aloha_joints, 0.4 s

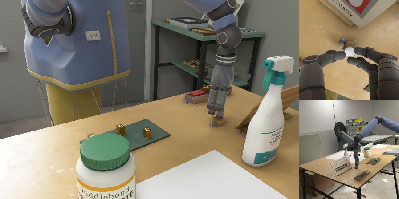R joints 123 11 -128 98 -54 28 -114, 775 18 43, -1 1 -100, 34 -94 -1, 12, tips 0 -21 159, 15 22 160, -15 5 158. Torso joints 587. Base. Camera 1165 -745 456, -62 67 -41, 72 69 2
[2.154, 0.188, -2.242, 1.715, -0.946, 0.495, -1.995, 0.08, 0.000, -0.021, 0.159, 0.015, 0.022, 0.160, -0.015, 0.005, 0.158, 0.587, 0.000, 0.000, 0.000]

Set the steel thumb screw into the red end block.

[2.214, 0.188, -2.225, 1.757, -0.944, 0.525, -2.093, 0.00, 0.000, -0.016, 0.157, 0.015, 0.015, 0.158, -0.015, 0.005, 0.159, 0.588, 0.000, 0.000, 0.000]
